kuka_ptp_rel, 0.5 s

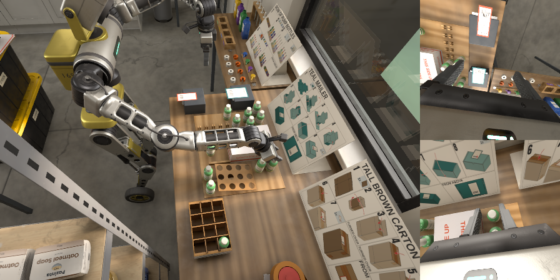R joints 69 33 -59 41 -115 47 -2, 724 -354 149, 67 6 -74, 9 -100 0, 39. L joints 104 28 -90 92 -77 96 -116, 455 97 294, 0 0 -100, 0 100 0, 110. Torso joints 446. Base. Camera 388 -794 948, 7 54 -84, 100 -7 4

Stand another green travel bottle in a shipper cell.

R: PTP_REL {A1 -2.36, A2 -3.16, A3 0.54, A4 -6.59, A5 1.90, A6 -4.82, A7 -4.73}
